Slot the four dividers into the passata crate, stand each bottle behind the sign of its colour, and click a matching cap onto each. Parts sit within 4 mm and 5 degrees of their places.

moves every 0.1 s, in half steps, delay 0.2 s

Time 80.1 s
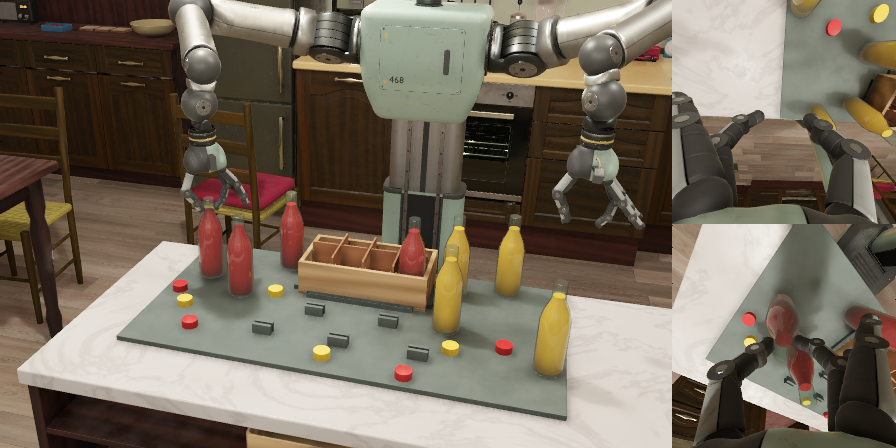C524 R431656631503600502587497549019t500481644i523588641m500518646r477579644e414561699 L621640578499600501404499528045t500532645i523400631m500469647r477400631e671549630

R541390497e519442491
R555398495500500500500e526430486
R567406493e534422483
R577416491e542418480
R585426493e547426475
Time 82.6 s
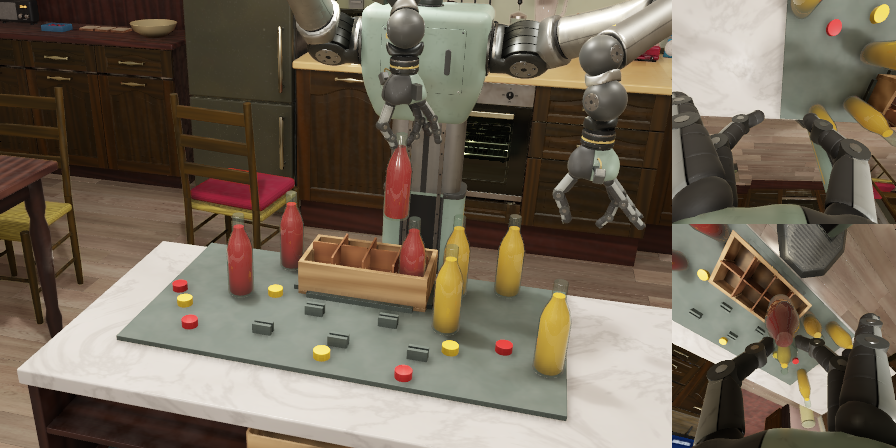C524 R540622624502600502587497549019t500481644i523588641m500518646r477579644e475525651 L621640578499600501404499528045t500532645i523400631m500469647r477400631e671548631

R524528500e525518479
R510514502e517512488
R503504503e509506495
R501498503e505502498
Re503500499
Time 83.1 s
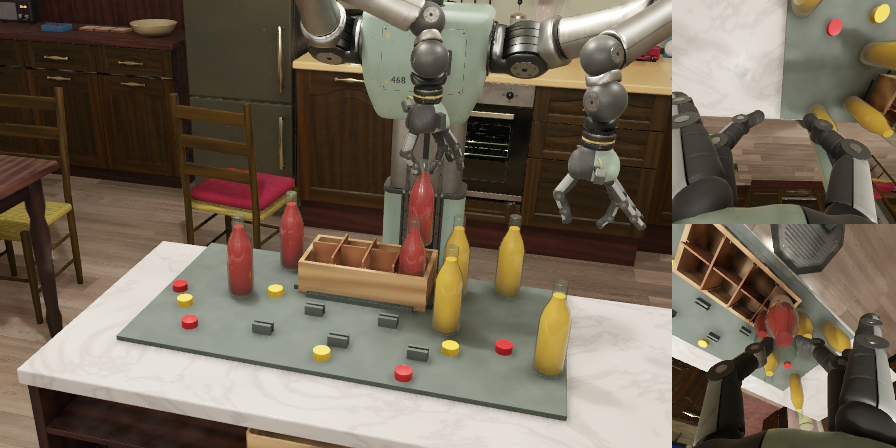C524 R549633623502600502587497549019t500481644i523588641m500518646r477579644e482530646 L621640578499600501404499528045t500532645i523400631m500469647r477400631e671548630

hold
hold
hold
hold
R496494505
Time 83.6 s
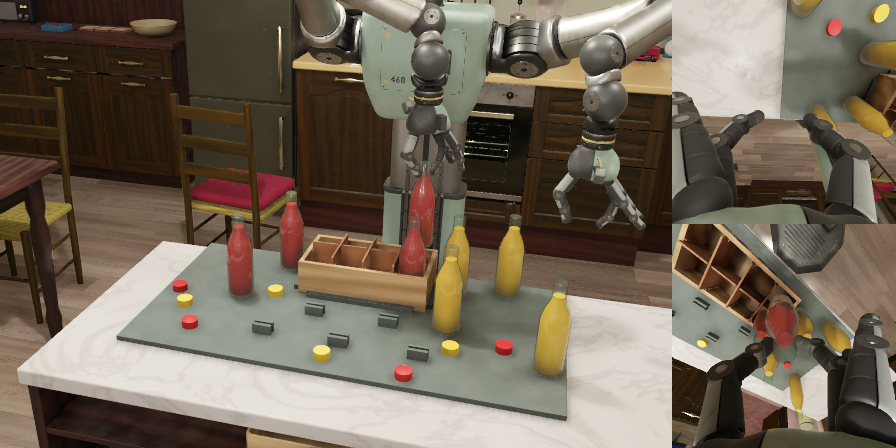C524 R550633623503600502587497549019t500481644i523588641m500518646r477579644e482530646 L621641578499600501404499528045t500532645i523400631m500469647r477400631e671548630

hold
hold
hold
R498498504
R499504506
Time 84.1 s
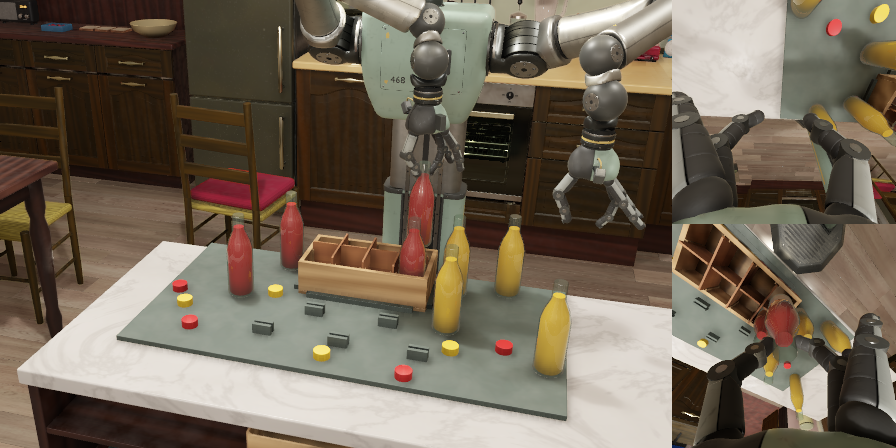C524 R549633623503600502587497549019t500481644i523588641m500518646r477579644e482530646 L621640578499600501404499528045t500532645i523400631m500469647r477400631e671548630

R499510506 L498498504
R498516504
R495526502
R492536498
R494550499
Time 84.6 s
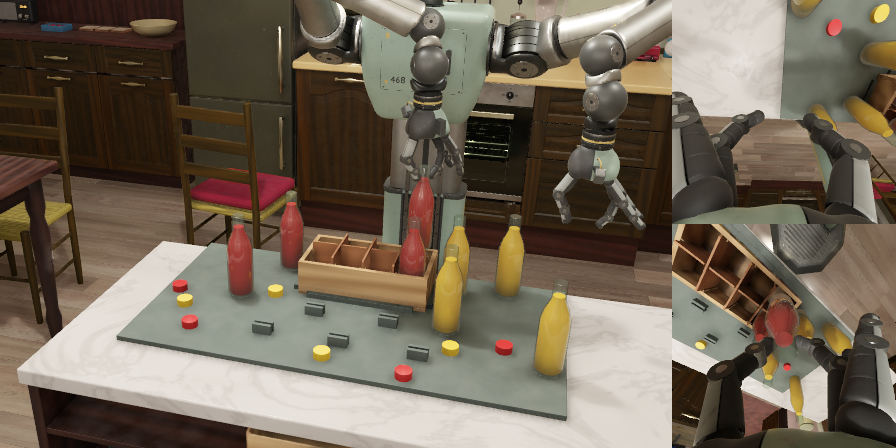C524 R549637623503600502587497549019t500481644i523588641m500518646r477579644e482533644 L621641578499600501404499528045t500532645i523400631m500469647r477400631e671548630

R496558498e513536477
R498558499e516534479
R499548502e515532483
R498534504e510526487
R497522503e506518492
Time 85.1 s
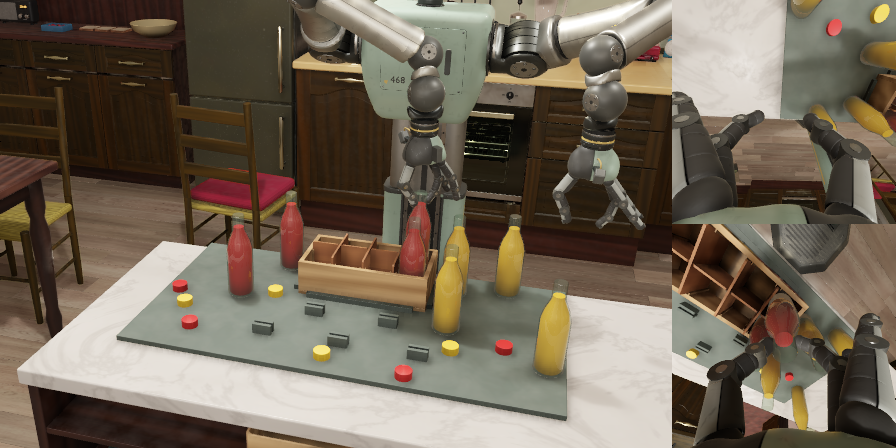C524 R549654622503600502587497549019t500481644i523588641m500518646r477579644e485542638 L621641578499600501404499528045t500532645i523400631m500469647r477400631e671548630

R498512504498500499500e504508495
R498508504
R496510500
R492512498
R492514503
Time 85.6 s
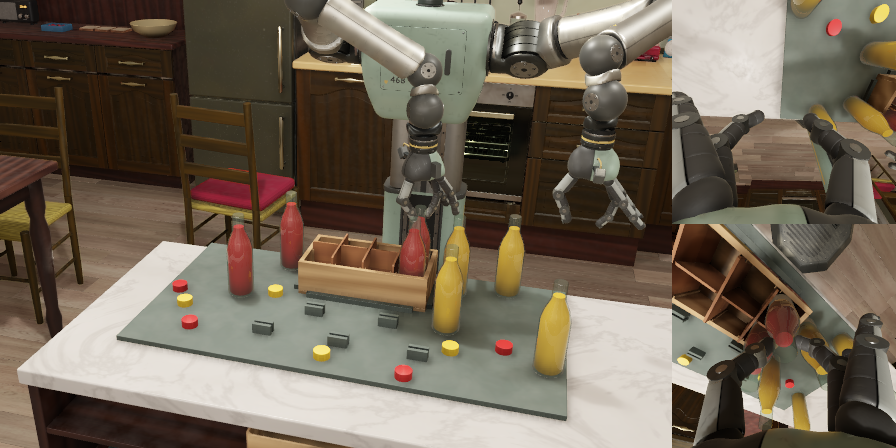C524 R549659622503600501587497549019t500481644i523588641m500518646r477579644e486545636 L621640578499600501404499528045t500532645i523400631m500469647r477400631e671548630

hold
hold
R496516505t500522490m500465481r500499501
R496518505t500508498m500487496r500499500
Rt500499500m500500501r500500499
Rr500501500
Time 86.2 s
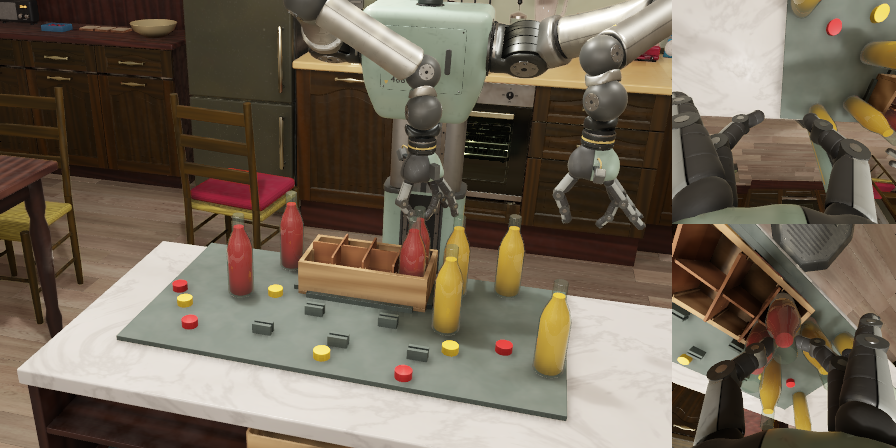C524 R548660622503600501587497549020t500481643i523588641m500519646r477578645e485545636 L621641578499600501404499528045t500532645i523400631m500469647r477400631e671548630

R496510505t500499500m500499500r500501500
R497494505t500499500m500499499
R497474505t500497500m500501499
R498456504t500492500i500505497m500506499r500508496
R500442500t500488500i500509493m500510499r500514492
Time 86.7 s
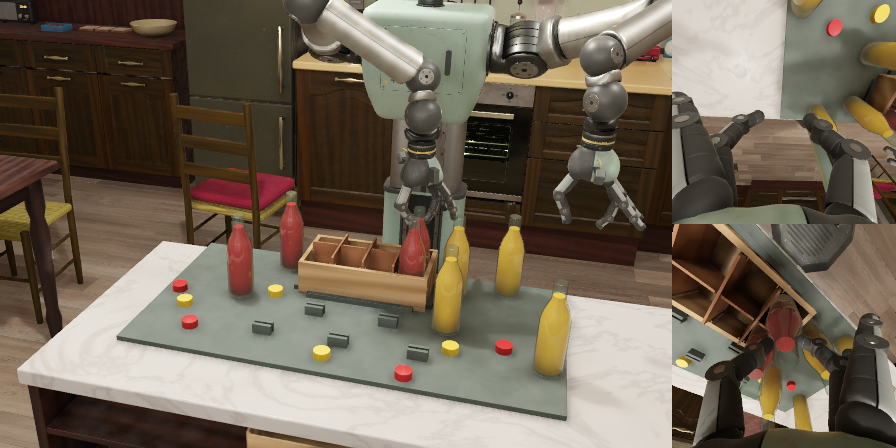C524 R548660622503600502587497549025t500479644i523588641m500521647r477579644e485545636 L621641578499600501404499528045t500532645i523400631m500469647r477400631e671548630

R502440492t500491501i500507495m500509500r500516490
R504448471498500499500i500508494m500505501r500513491
R511460448496500498500i500508494r500511492e515482507
R518478427495500496500e527496499
R523494412495500496500i500504496m500499500r500504496e535512490
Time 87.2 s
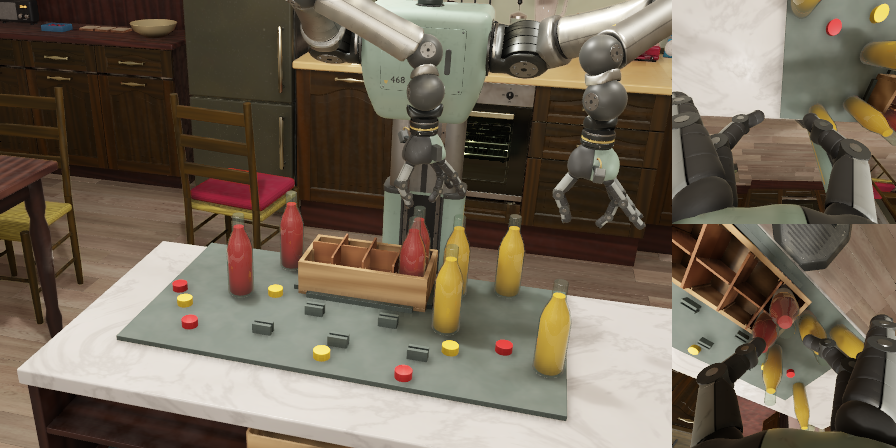C524 R549647617503600500587497549045t500469645i523597634m500531647r477596634e485538640 L621640578499600501404499528045t500532645i523400631m500469647r477400631e671548630

R522506404494500495500i500504497e541524482
R524512405494500495500r500501499
R524516410494500495500
R526520415493500497500r500503498
R522518433493500497500r500504497
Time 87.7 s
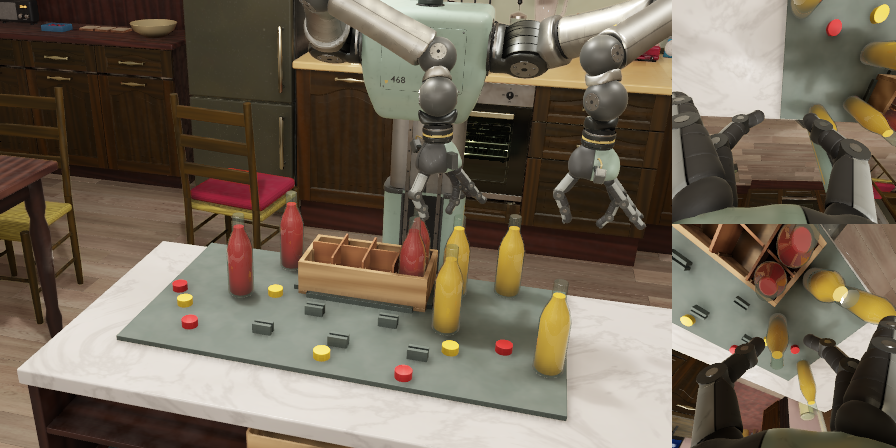C524 R556648589508600496587495550044t500468645i523602630m500530647r477600632e496544636 L621641578499600501404499528045t500532645i523400631m500469647r477400631e671548630

R516514455r500502498
R508506477
Rr500501499
hold
hold
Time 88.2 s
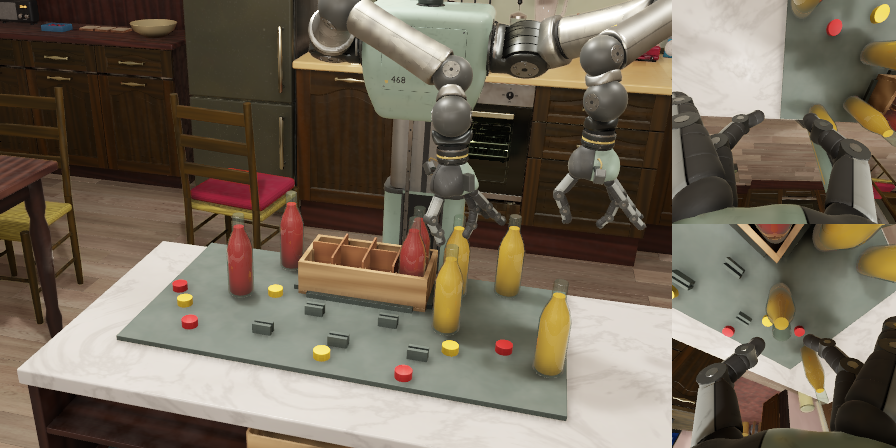C524 R560651577509599493587496550044t500468645i523603629m500530647r477601631e503550634 L621641578499600501404499528045t500532645i523400631m500469647r477400631e671548631

R497506503t500502500m500498500r500502498
R497518503t500505500m500495500
R497530503m500495500
R499536502t500505500m500495500
R499534502t500505500m500495500r500502498
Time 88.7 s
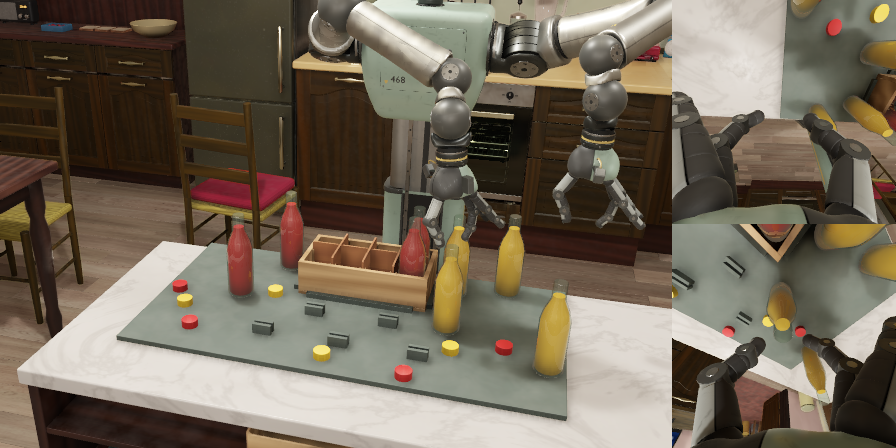C524 R560655577509599493587496550038t500471645i523603629m500527647r477601631e503552633 L621641578499600501404499528045t500532645i523400631m500469647r477400631e671548630

R498526504t500505500m500495500
R497512503t500505500m500495500
R498506504t500505500m500495500e500518496
R498500504t500505500m500495500e500516496
Rt500500501m500499500
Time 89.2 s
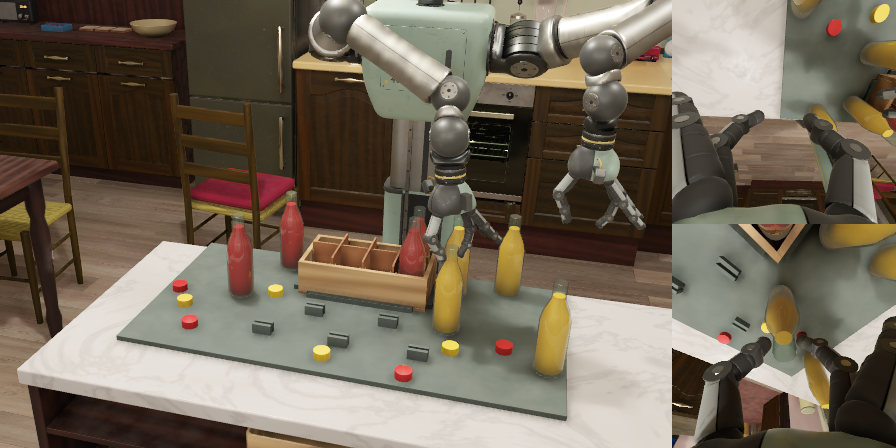C524 R560661577509599493587496550026t500477645i523603629m500521647r477600631e503557631 L621641578499600501404499528045t500532645i523400631m500469647r477400631e671548631

Rt500511496i500497503m500482493r500501499
Rt500522490i500494505m500465481r500498502
Rt500531484i500494505m500455471r500495504
Ri500494505m500457472r500493505
Rt500530484i500494505m500456472r500493505
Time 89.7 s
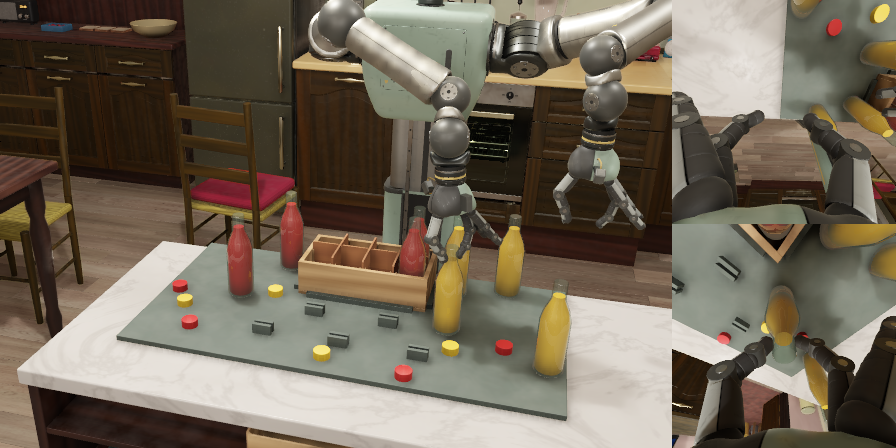C524 R560661577509599493587496550020t500480644i523599632m500518646r477599633e503557631 L621641578499600501404499528045t500532645i523400631m500469647r477400631e671548630

Ri500494505r500493505
R497494503i500493505r500493504
R493476506r500493504
R488454508
R466434513i500498501r500494503
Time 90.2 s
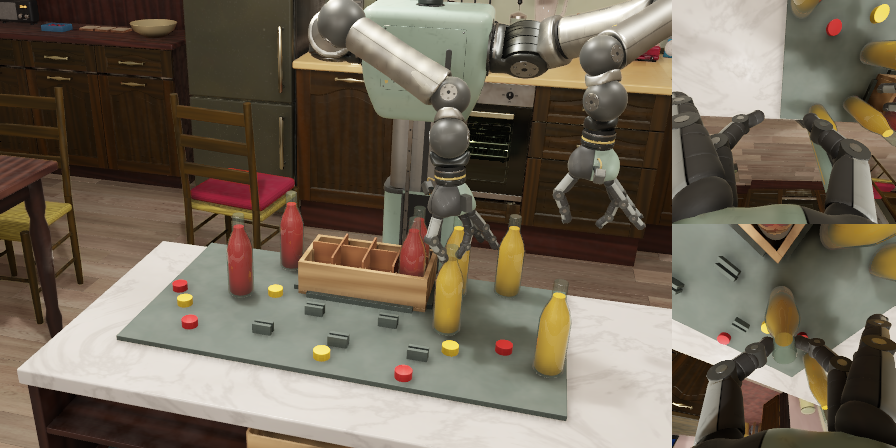C524 R560661577509599493587496550019t500481644i523591639m500518646r477588640e502557631 L621641578499600501404499528045t500532645i523400631m500469647r477400631e671548630

R442420522
R423422528i500497501r500495502
R414432533i500496502r500496502e425450529
R412444539i500496502e425456534
R414450544i500495503e423462537
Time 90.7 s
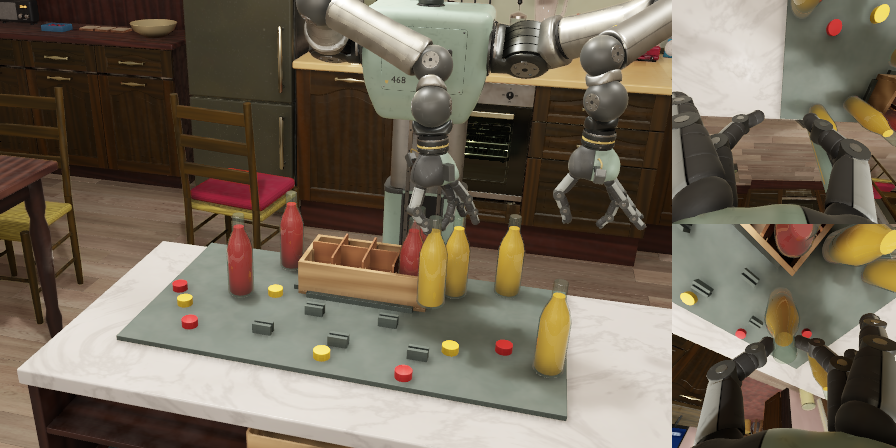C524 R546644582509599492587496550019t500481644i523586641m500518646r477580644e485543638 L621640578499600501404499528045t500532645i523400631m500469647r477400631e671548631

R415456551e419468542
R414462557e418472548
R414468562e421478552
R414472566e421482556
R415478569503500499500e424488560
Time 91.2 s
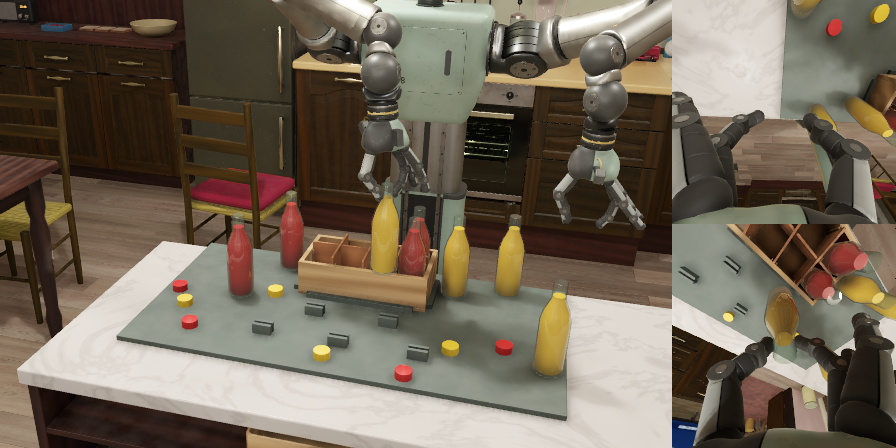C524 R523633595509599492587496550019t500481644i523581644m500518646r477578645e461534651 L621641578499600501404499528045t500532645i523400631m500469647r477400631e671548631

R416484567e427496563
R421494567e431502563
R429504564e438508557
R446512550e455512541
R464514534e470512526
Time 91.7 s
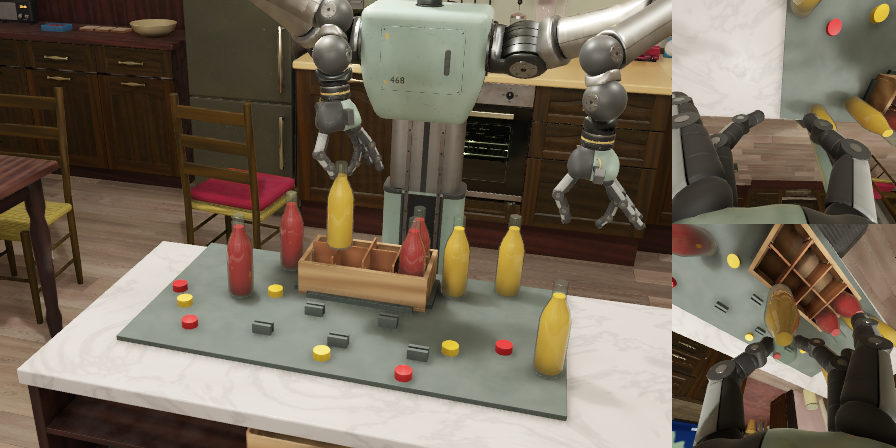C524 R501630613510599493587495550019t500481644i523580644m500518646r477578645e440534669 L621640578499600501404499528045t500532645i523400631m500469647r477400631e671548631

R482510520
R491506514
hold
hold
hold
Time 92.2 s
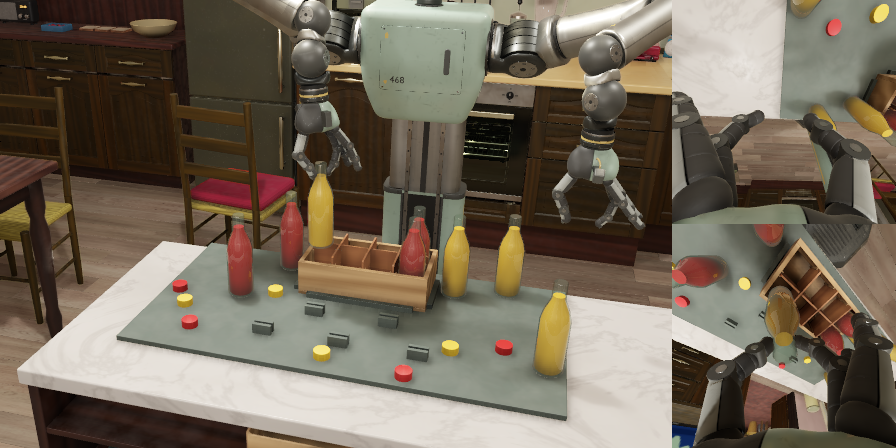C524 R494634619510599493587495550019t500481644i523580645m500518646r477578645e435536673 L621641578499600501404499528045t500532645i523400631m500469647r477400631e671548631

hold
hold
hold
R499496502
hold
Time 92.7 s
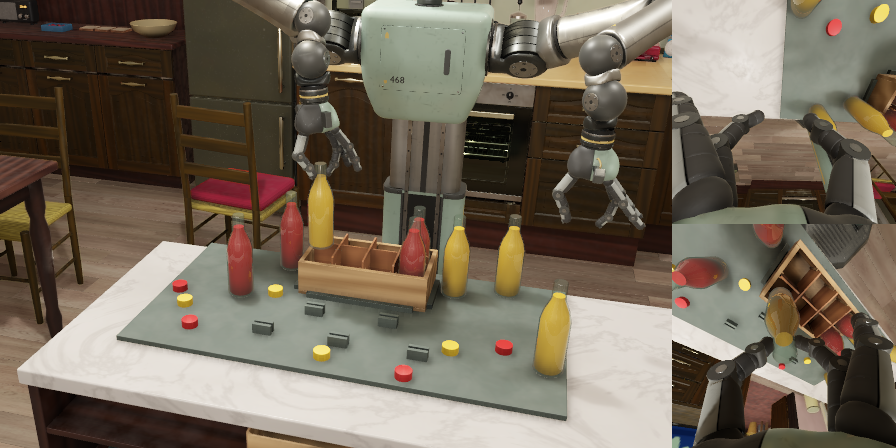C524 R494634619510599493587495550019t500481644i523580645m500518646r477578645e435536673 L621640578499600501404499528045t500532645i523400631m500469647r477400631e671548631

hold
hold
R503498503
R503504503
R503510503
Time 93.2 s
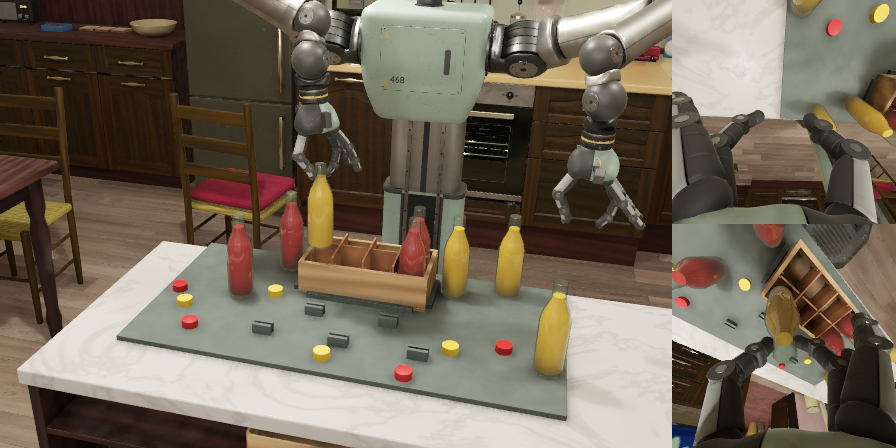C524 R494634619510599493587495550019t500481644i523580645m500518646r477578645e436536673 L621641578499600501404499528045t500532645i523400631m500469647r477400631e671548631

R502516505
R504526506
R504536506
R502550505
R499560506e503528475
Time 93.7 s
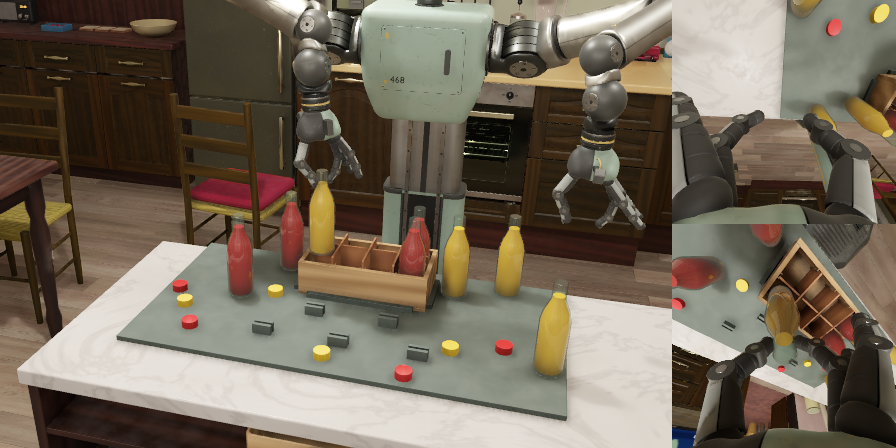C524 R495641620510599493587495550019t500481644i523580645m500518646r477578645e436540670 L621641578499600501404499528045t500532645i523400631m500469647r477400631e671548631

R499558506
R499548506
R497534505
R498522504e496526489
R499512502e495526491
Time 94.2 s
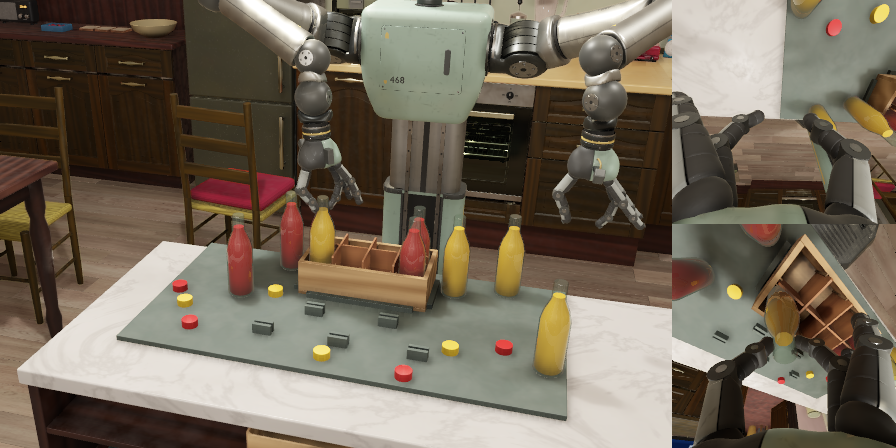C524 R495656620510599493587495549019t500481644i523580645m500518646r477578645e436547664 L621641578499600501404499528045t500532645i523400631m500469647r477400631e671548631

R499508502e497526492
R497510501e502520492
R500514500e502514492
R499514502e504510491
R498514504
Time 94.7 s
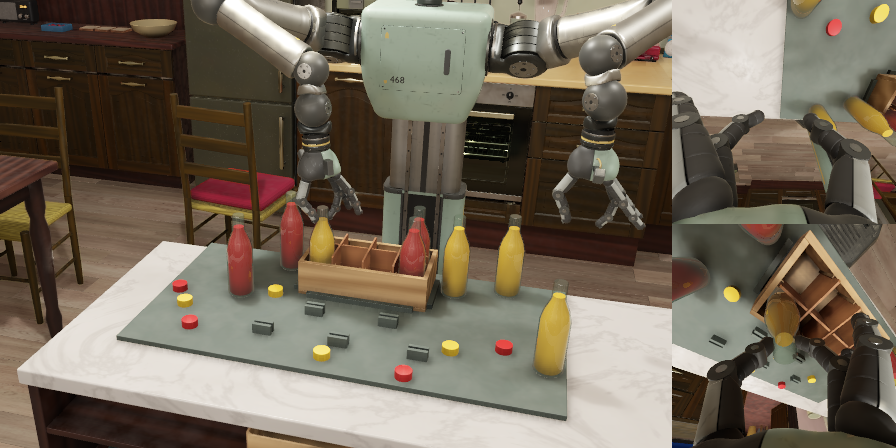C524 R495659620510599493587495549019t500481644i523580645m500518646r477578645e434552663 L621640578499600501404499528045t500532645i523400631m500469647r477400631e671548631

hold
hold
R498518504t500522490m500464481
Rt500508498m500486496
Rt500499500m500499500
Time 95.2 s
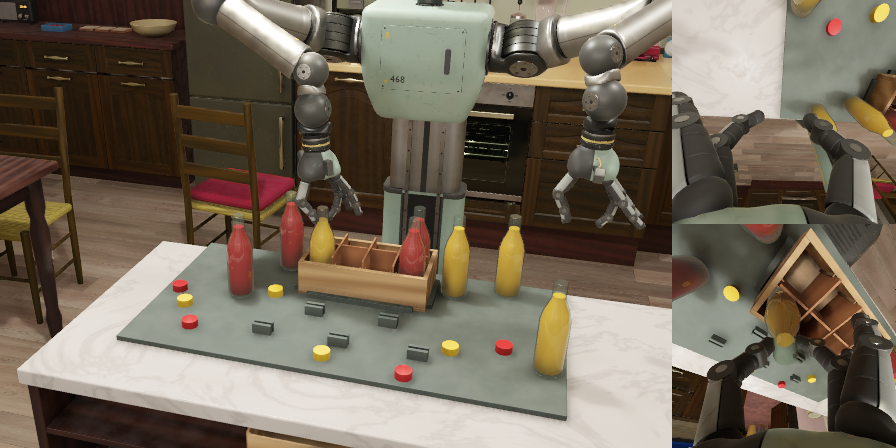C524 R495659620510599492587495550019t500482643i523580645m500518646r477578645e434552663 L621641578499600501404499528045t500532645i523400631m500469647r477400631e671548630

Rm500500501
R498510504t500499500
R498496504m500499500
R499476506499500502500t500497500m500501499
R499458506t500492500i500507496m500506499r500508496
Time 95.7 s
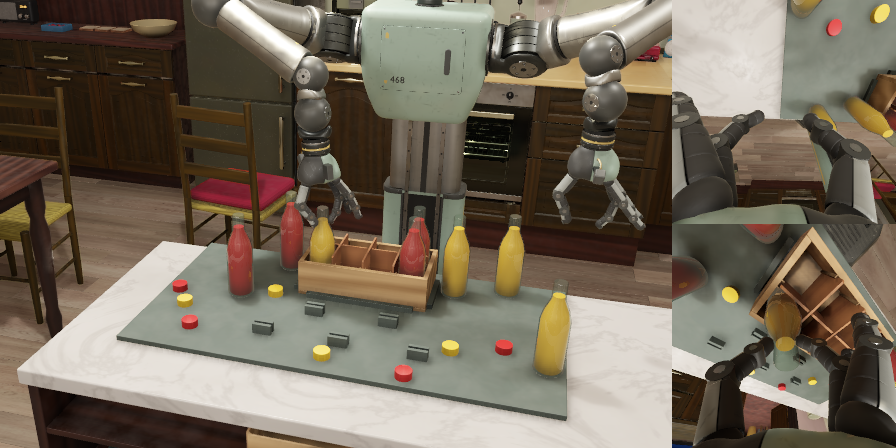C524 R495661619510599493587495549024t500479644i523580645m500521647r477578645e434553662 L621641578499600501404499528045t500532645i523400631m500469647r477400631e671548630

R498446508t500488501i500512493m500510499r500514492
R495444511502500501500t500491501i500516489r500514492
R483454523507500503500i500515489m500505500r500513491
R471468539511500505500m500501500r500512491e498474523
R460486559516500509500i500507495r500509493
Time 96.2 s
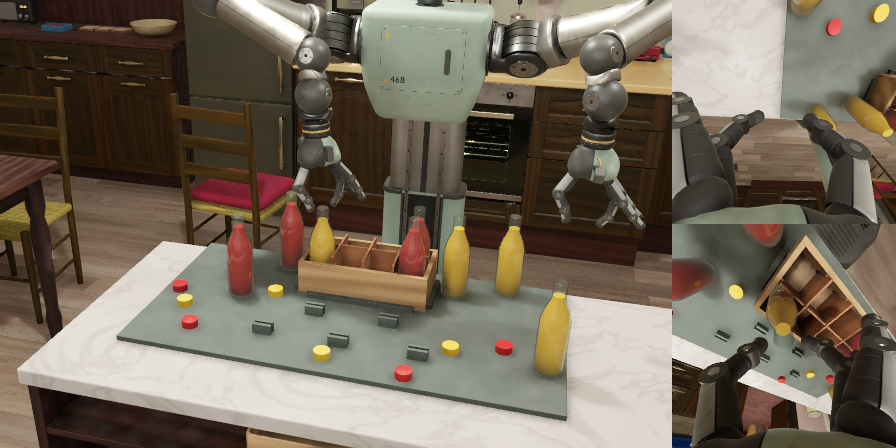C524 R493648622508600495587495550044t500469645i523595635m500531646r477593637e433546667 L621640578499600501404499528045t500532645i523400631m500469647r477400631e671548631

R449500571518500513500r500506495
R445512576519498511500
R447518572516500509500i500501499
R457520560510500507500r500501499
R471516544
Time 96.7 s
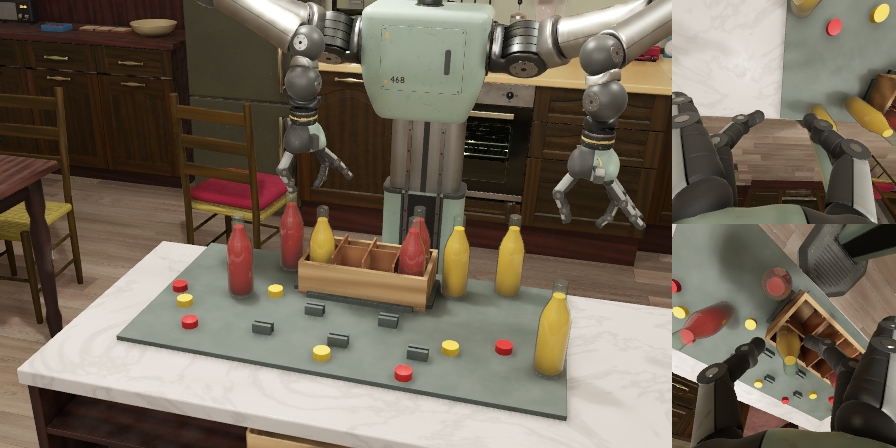C524 R482648638500600509587496550044t500469645i523601631m500530646r477602630e429545675 L621640578499600501404499528045t500532645i523400631m500469647r477400631e671548631

R486508525
hold
hold
hold
hold
